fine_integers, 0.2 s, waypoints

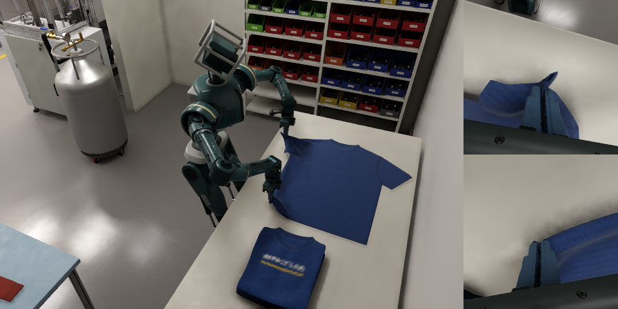R 391 -194 855, -1 0 -100, 3 100 0, 4. L 305 264 892, 0 -1 -100, -3 100 -1, 4. Base. Camera 802 -1417 2156, -35 70 -63, 90 43 -3
39062,-19405,85486,-547,-31312,-25,365,30537,26436,89197,403,-31401,87,412,0,0,0

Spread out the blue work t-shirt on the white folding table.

38479,-19468,84898,-185,-31321,-18,179,29345,26450,87980,189,-31410,76,232,1,0,0
